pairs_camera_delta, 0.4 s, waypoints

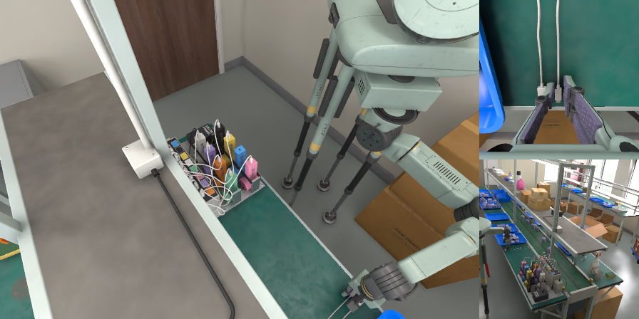R 364 437 807, -1 58 82, -59 -66 47, 16. Base. Camera 928, 0 -57 -82

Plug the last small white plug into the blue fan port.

position x=+0 y=+0 z=+1 rotation rx=+0.0 ry=+0.0 rz=+0.0 grip=-16 | base forward=+0 left=+0 turn_left=+0.0
